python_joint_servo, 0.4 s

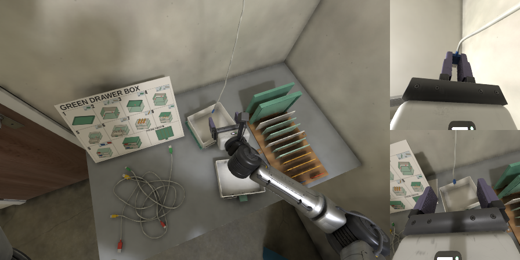R joints 41 29 -73 113 -12 -51 -115, 519 3 247, 82 48 -32, 50 -86 0, 85. L joints 139 8 -81 35 53 -8 -107, 573 72 1183, 64 -38 67, 68 69 -25, 14. Torso joints 577. Base. Head 17 66. Camera 217 18 803, 39 12 -91, 29 -96 0
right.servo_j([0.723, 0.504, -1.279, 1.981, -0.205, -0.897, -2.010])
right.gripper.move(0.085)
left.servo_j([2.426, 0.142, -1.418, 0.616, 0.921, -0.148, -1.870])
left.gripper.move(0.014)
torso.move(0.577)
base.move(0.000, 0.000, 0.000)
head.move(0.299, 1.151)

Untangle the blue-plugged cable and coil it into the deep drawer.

right.servo_j([0.704, 0.373, -1.262, 1.873, -0.286, -1.001, -1.978])
left.servo_j([2.425, 0.142, -1.415, 0.616, 0.917, -0.149, -1.869])
left.gripper.move(0.000)
